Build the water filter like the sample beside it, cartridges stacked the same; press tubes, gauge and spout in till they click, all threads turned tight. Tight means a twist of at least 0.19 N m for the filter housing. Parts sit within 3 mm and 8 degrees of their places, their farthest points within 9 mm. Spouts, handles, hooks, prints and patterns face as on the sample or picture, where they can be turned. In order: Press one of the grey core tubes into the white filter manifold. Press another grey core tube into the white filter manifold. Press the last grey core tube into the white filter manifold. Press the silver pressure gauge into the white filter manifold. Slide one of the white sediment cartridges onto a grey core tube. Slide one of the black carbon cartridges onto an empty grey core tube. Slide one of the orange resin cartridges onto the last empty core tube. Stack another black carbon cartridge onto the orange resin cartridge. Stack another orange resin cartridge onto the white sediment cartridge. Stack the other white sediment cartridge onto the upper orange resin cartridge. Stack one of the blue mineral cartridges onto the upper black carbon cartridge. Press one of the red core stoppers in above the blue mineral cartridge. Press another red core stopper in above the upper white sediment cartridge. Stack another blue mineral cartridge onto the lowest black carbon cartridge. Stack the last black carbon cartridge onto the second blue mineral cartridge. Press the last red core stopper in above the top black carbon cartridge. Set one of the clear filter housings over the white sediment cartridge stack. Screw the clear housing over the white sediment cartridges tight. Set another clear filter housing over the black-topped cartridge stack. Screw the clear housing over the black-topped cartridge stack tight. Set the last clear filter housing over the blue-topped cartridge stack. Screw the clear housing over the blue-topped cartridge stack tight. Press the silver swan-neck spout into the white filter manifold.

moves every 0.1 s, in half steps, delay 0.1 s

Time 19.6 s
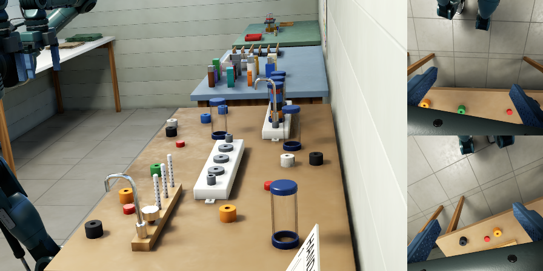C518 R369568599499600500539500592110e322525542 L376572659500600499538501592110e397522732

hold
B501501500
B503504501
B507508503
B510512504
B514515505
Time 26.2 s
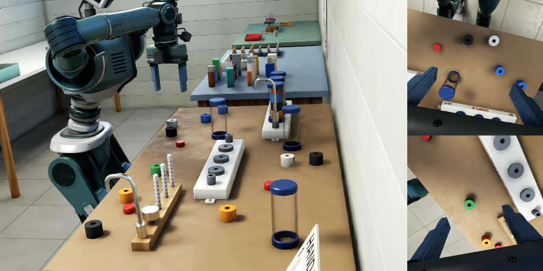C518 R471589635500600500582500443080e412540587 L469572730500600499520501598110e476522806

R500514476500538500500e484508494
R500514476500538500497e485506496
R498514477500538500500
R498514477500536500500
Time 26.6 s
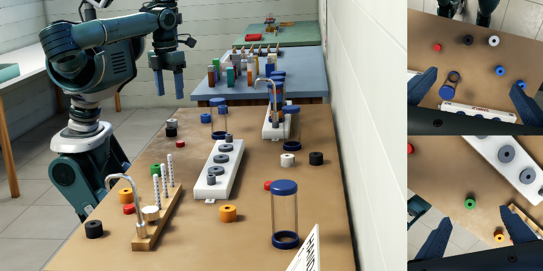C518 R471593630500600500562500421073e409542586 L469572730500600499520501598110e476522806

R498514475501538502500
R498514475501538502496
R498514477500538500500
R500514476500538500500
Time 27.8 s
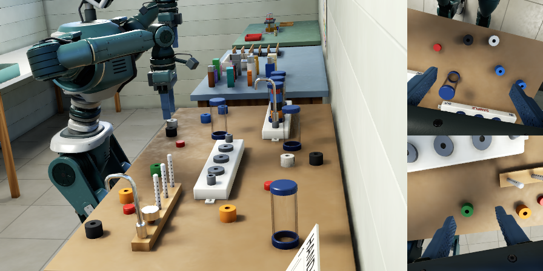C518 R470602614500600500480500402060e401553582 L469572730500600499520501598110e476522806

R498514477500538500500
R498514477500538500496
R498514477500538500500
R498514477500538500497
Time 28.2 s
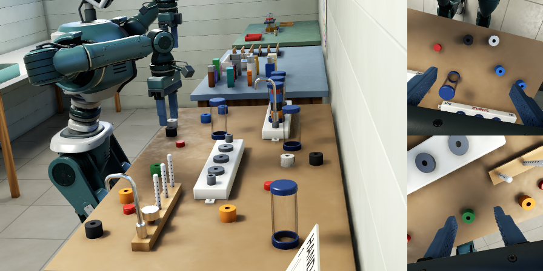C518 R469605609500600500453500412056e399556582 L469572730500600499520501598110e476522806

R498514477500538500500
R500514476500538500500
R500514476500538500500
R498514477501538502496
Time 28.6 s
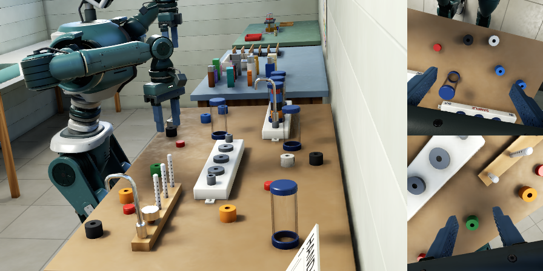C518 R469608604500600500429500429053e397558582 L469572730500600499520501598110e476522806

R498514477501538502500
R498514477500538500500
R498514477500538500500
R500514474500538500496
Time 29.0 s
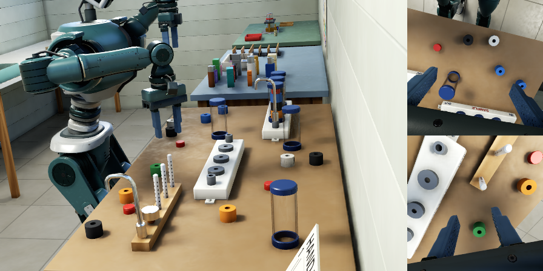C518 R469611598500600500412500453049e395560582 L469572730500600499520501598110e476522806

R500514474500538500500
R498514477500536500500
R499514478500534500500
R498512481500532500497
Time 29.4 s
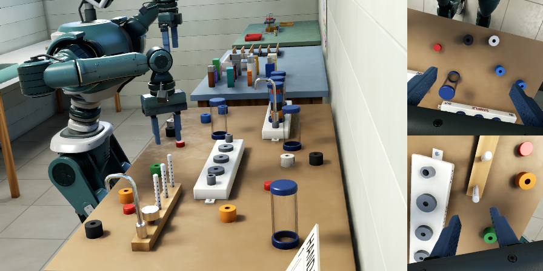C518 R468614593500600500402500479045e394562582 L469572730500600499520501598110e476522806

R498508486500524500500
R500504491500514500500
hold
hold
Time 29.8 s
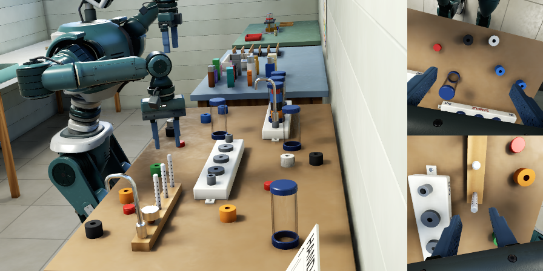C518 R468616590500600500400500495042e394562582 L469572730500600499520501598110e476522806

hold
R500524500500500500496
R501550497500500500489
R501568497
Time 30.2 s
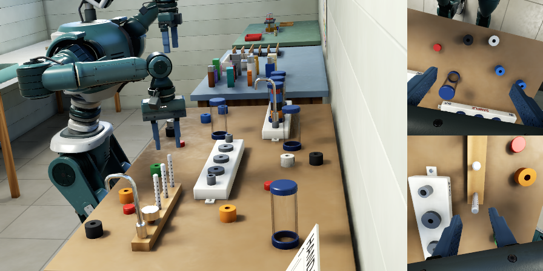C518 R468621590500600500400500495031e394563582 L469572730500600499520501598110e476522806

R502576499500500500495
R500572500
R500564500
R500546500e505510498
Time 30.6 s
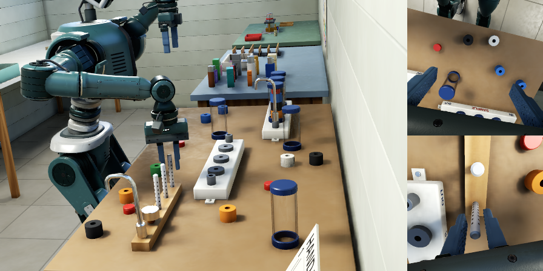C518 R468637590499600500400499495026e396563581 L469572730500600499520501598110e476522806

R500532500e502512499 Le498502501
R500516500
hold
hold
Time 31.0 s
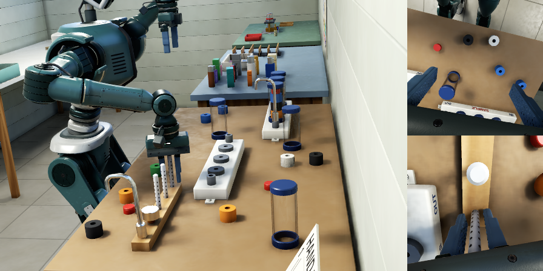C518 R468641590500600500400500495026e397565581 L469572730500600499520501598110e476523806

R500500500500500500474
hold
hold
hold
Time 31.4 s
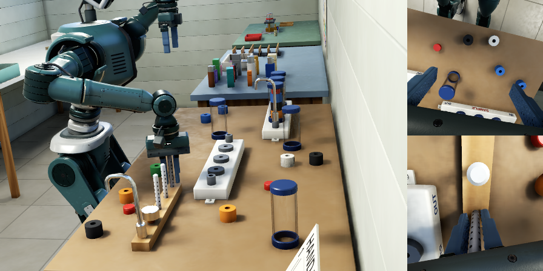C518 R468641590500600500400500495012e397565581 L469572730500600499520501598110e476523806

hold
hold
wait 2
R500474500
R505450502
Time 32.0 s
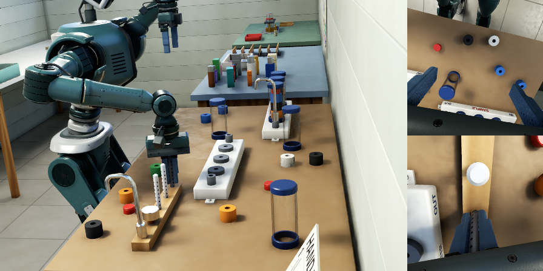C518 R468637590499600500400499495011e396565581 L469572730500600499520501598110e476523806

R525446513
R551450526
R570466535
R580480539
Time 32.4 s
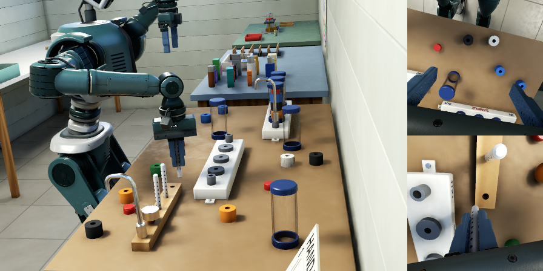C518 R480629596499600500400499495011e405561582 L469572730500600499520501598110e476523806

R581486541
R579486540
R562488532
R542492521
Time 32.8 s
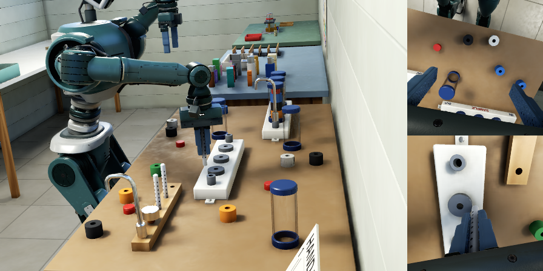C518 R495626604499600500400499494011e423556586 L469572730500600499520501598110e476523806

R520496511
hold
R502500499
hold
R501502497
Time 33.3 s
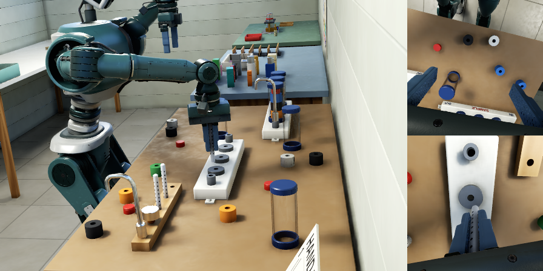C518 R497626604500600500400500495011e426556587 L469572730500600499520501598110e476523806

R505508487
R510518478
R508522483
R503524492
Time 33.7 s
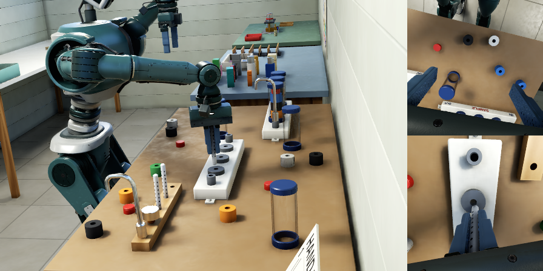C518 R499629601500600500400500495011e427557587 L469572730500600499520501598110e476523806

R499524498
R500528500
R500540500500500500500
R500550500
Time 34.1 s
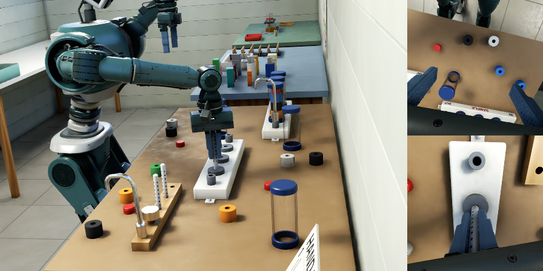C518 R498630601500600500400500495011e427558587 L468572731501600499520501598110e476522806

R500552500
hold
hold
R500532500
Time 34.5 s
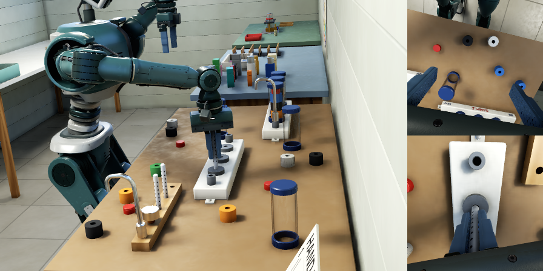C518 R498630601501600499400501495011e427558587 L468572731501600499520501598110e476523806

R500514500
R499494503
R498476505
R493470514
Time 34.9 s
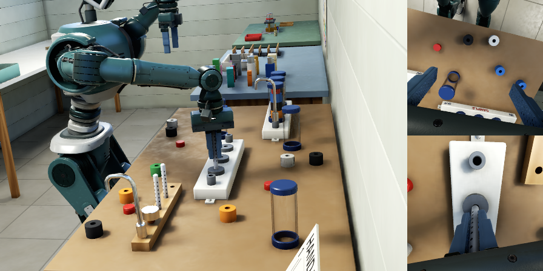C518 R498627602500600500400500495011e426558587 L469572730500600499520501598110e476523806

R490480522
R494494516
hold
R498500501
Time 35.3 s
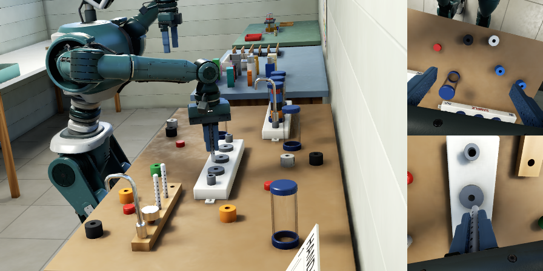C518 R497626604500600500400500495011e425557586 L469572730500600499520501598110e476523806

hold
R501502497
R505508487
R508514479e505496502
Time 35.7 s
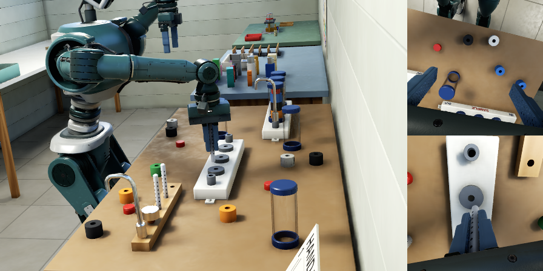C518 R497626603500600500400500494011e425557586 L469572730500600499520501598110e476523806

R508518483
R504520494
R500522500
R500518500
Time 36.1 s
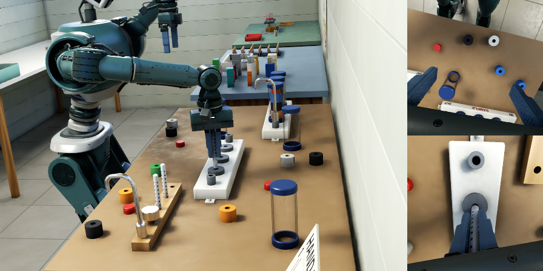C518 R498630601500600500400500495011e427557587 L469572730500600499520501598110e476522806

R500514500
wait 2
R498510501
R498506501
R498500501
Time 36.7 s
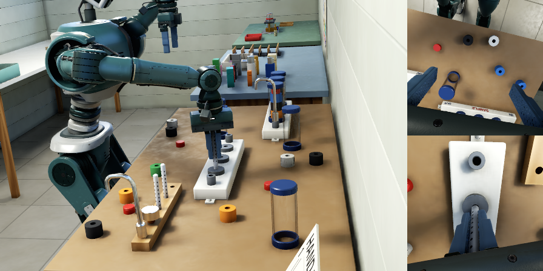C518 R498630601500600500400500494011e427557587 L469572730500600499520501598110e476522806

R500496500
R499496498
hold
R501502497
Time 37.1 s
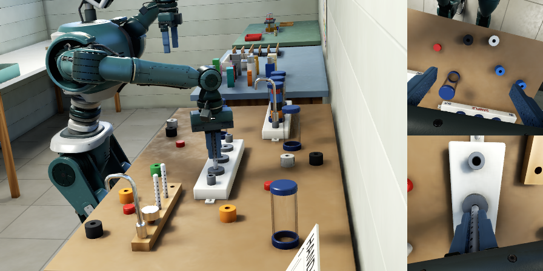C518 R498630601500600500400500495011e426557587 L469572730500600499520501598110e476522806

R501506497
R500510500
R500512500
R500512500
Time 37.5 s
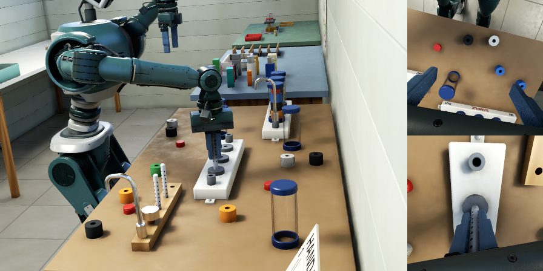C518 R498631601500600500400500495011e427558587 L469572730500600499520501598110e476522806

hold
hold
hold
R500508500
R500518500
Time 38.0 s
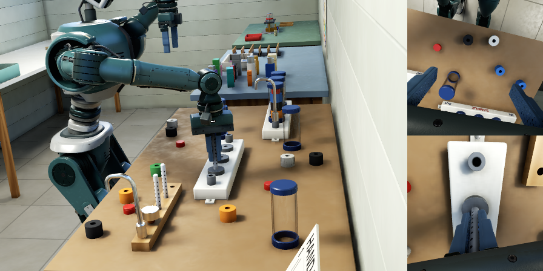C518 R498632601500600500400500494011e427558587 L469572730500600499520501598110e476522806

R499524498
R499532498
hold
R499532498
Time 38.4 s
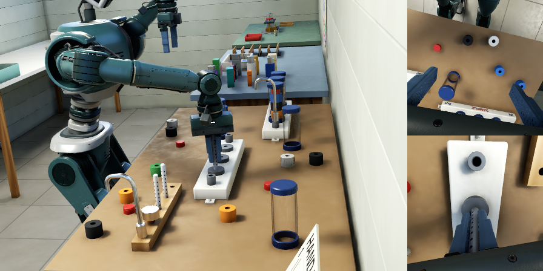C518 R498633601500600500400500495011e427558587 L468572731501600499520501598110e476522806

hold
hold
R499516498
R499502498
R499500498
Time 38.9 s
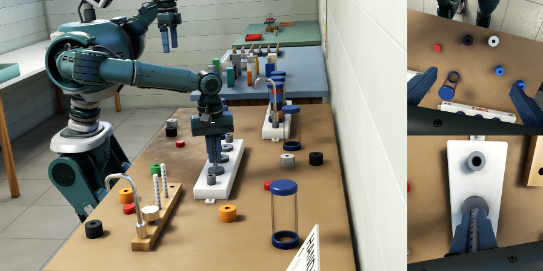C518 R498633601499600500400499494011e427558587 L469573730500600499520501598110e476522806

hold
hold
hold
R499500498500500500518
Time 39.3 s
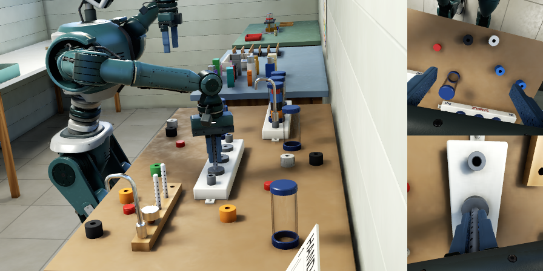C518 R498633601500600500400500494011e427558587 L469572730500600499520501598110e476522806

hold
hold
hold
hold
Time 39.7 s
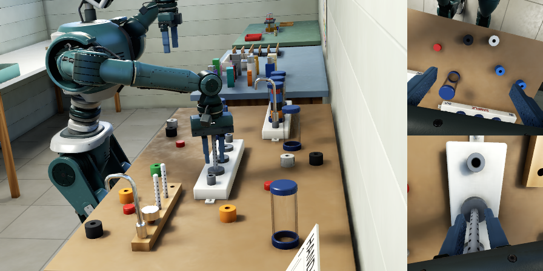C518 R498633600499600500400500495029e427558587 L469572730500600499520501598110e476522806

hold
R495488483499494498500
R485474461499486498504
R477460442500480500500
R472452431500476500505
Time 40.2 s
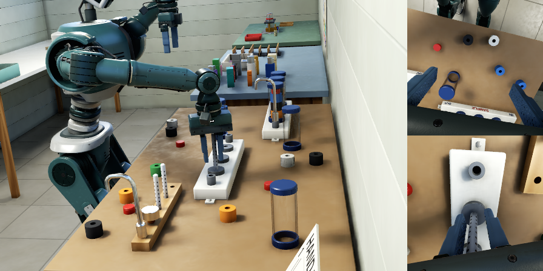C518 R496629595500600500401500488033e422558585 L469572730500600499520501598110e476522806

R461452432500472500500
R450458435500472500503
R436466443498470501500
R425476454498470501500
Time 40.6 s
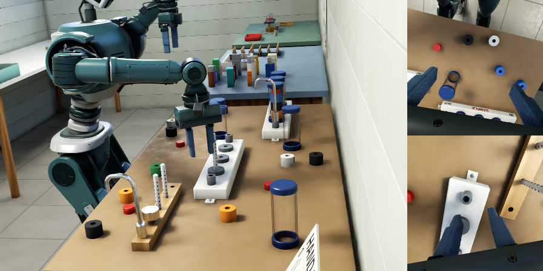C518 R484618579500600500406500465039e409559582 L469572730500600499520501598110e476522806

R417488466500472500500
R418496477500474500503
R433500486498480501500
R455500491498488501500
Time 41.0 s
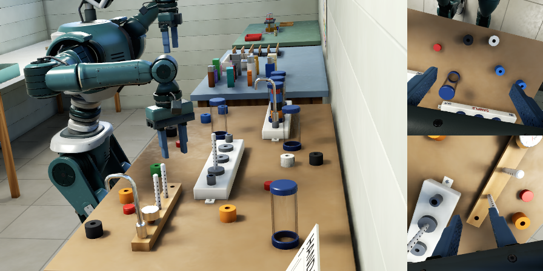C518 R469616574500600500414500449042e393564582 L469572730500600499520501598110e476522806

R477500497501494502500
hold
R500500500500500500500
hold
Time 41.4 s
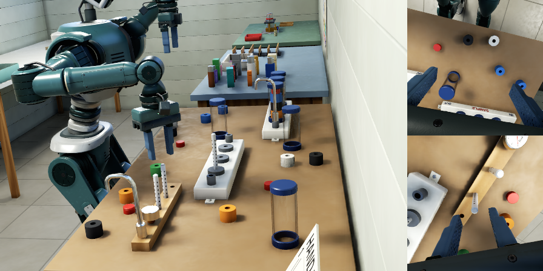C518 R465616573500600500416500445042e390565582 L469572730500600499520501598110e476522806

R500504500500500500496
R500526500
R502550499500500500490
R502566499
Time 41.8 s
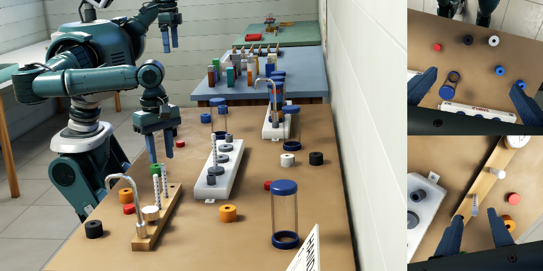C518 R465621573500600500416500445031e390566582 L469572730500600499520501598110e476522806

R500576500500500500495
R500574500
R501566502
R501548502
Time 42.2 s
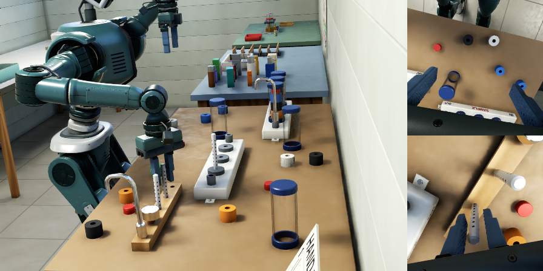C518 R465638573500600500416500445026e392566582 L469572730500600499520501598110e476522806

R502532499
R499518498
hold
hold
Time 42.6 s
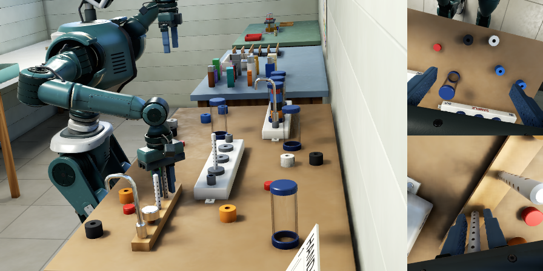C518 R465642573500600500416500445026e393567582 L469572730500600499520501598110e476522806

R500498500500500500474
hold
hold
hold
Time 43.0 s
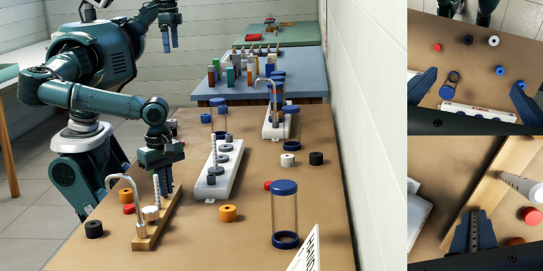C518 R465641573500600500416500445011e393567582 L469572730500600499520501598110e476522806

hold
hold
R501470502
R505444507
R522444534
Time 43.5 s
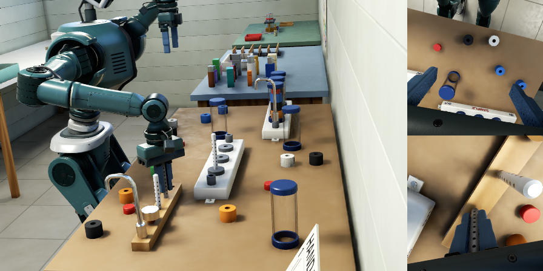C518 R465636573500600500416500445011e392566582 L469572730500600499520501598110e476522806

R542460565
R554476583
R559486590
R557492591
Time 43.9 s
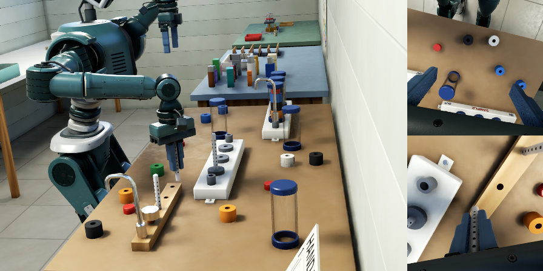C518 R477629592500600500416500445011e402564581 L469572730500600499520501598110e476522806

R557494591e574476509
R560492592e583478514
R561490589e582484518
R558492588e583484525
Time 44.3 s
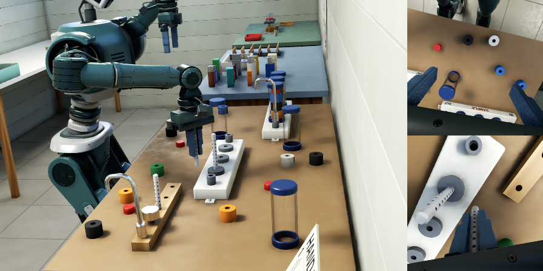C518 R489628609500600500416500445011e419560584 L469572730500600499520501598110e476522806

R557492584
R543492568
R532494549
R515498524
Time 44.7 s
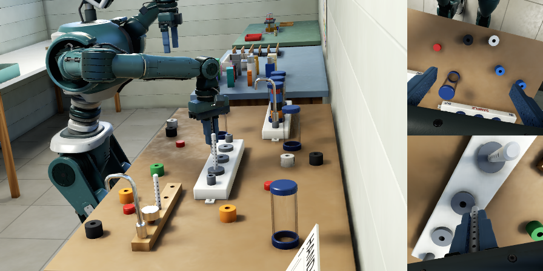C518 R499626625500600500416500445011e434557590 L469572730500600499520501598110e476522806

R503500507
R500500500
hold
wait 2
R513508494
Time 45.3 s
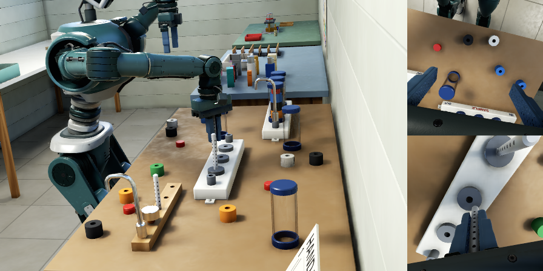C518 R500626626500600500416500445011e434557590 L469572730500600499520501598110e476522806

R526516489
R520520491
R507522497
R500524500
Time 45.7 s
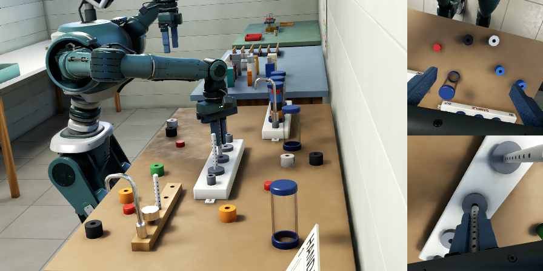C518 R503630624500600500416500445011e437559591 L469572730500600499520501598110e476522806

R498524501
R500526500
R500528500
R500530500
